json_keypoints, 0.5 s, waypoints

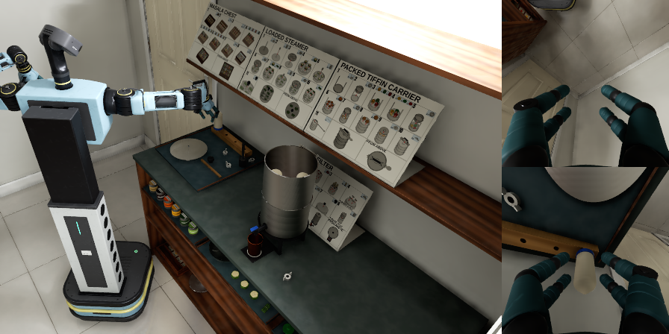R 494 -544 155, 26 -17 -95, 54 84 0, 43, tips 19 -29 130, 19 30 130, -19 29 131, -19 -30 131. L 381 311 332, 29 0 -96, -1 100 0, 43, tips 19 29 131, 19 -30 131, -19 -29 130, -19 29 131. Base. Camera -1409 -748 1317, 78 -2 -62, 1 -100 5
{"right": {"points": [462.5, -523.2, 269.2, 477.0, -570.4, 155.5, 511.1, -517.9, 155.3], "thumb": [18.8, -29.2, 130.4], "index": [18.6, 29.6, 130.5], "middle": [-18.6, 29.4, 130.5], "ring": [-18.6, -29.7, 130.9]}, "left": {"points": [345.3, 311.0, 447.1, 380.4, 342.6, 332.4, 380.8, 279.7, 332.4], "thumb": [19.0, 29.4, 130.6], "index": [18.6, -29.7, 130.9], "middle": [-18.6, -29.3, 130.5], "ring": [-18.6, 29.4, 130.6]}, "base": [0.0, 0.0, 0.000]}

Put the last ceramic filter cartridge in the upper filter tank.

{"right": {"points": [466.3, -524.9, 270.4, 480.3, -573.0, 156.9, 515.4, -520.8, 156.5], "thumb": [18.8, -29.4, 130.4], "index": [18.6, 29.8, 130.5], "middle": [-18.6, 29.7, 130.6]}, "left": {"points": [344.9, 311.6, 447.4, 380.1, 343.5, 332.8, 379.7, 280.3, 332.5], "thumb": [19.0, 28.8, 130.6], "index": [18.6, -29.2, 131.0], "middle": [-18.6, -29.2, 130.5], "ring": [-18.6, 29.7, 130.6]}, "base": [0.6, 0.5, 0.001]}
